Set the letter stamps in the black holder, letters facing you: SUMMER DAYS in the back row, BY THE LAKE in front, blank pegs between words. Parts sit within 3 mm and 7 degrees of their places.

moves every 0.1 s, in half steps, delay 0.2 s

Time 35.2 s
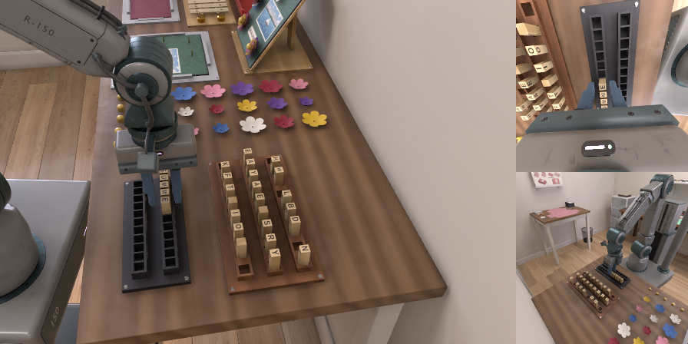C543 R467637384501600500402501482028e390535377

R601492457
R601498457
R601500457
R601502457
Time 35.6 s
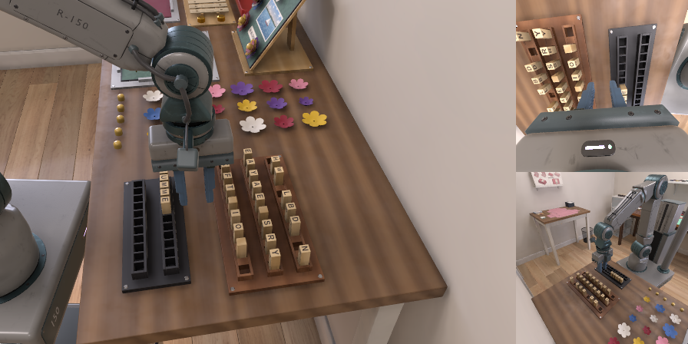C543 R487632375500600500402500482028e407536373

R590506461
R574512468
R547526479
R522540490
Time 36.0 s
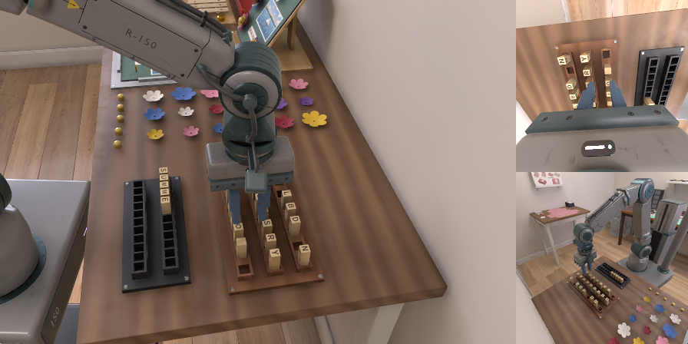C543 R505634367500600500402500482028e423541369

R507546497
R502544500
R500532500
R500518500
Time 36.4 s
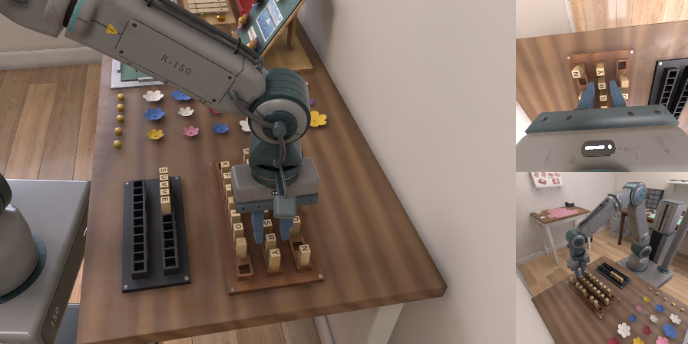C543 R508641366500600500402500482028e429543368

hold
hold
hold
R500500500500500500472
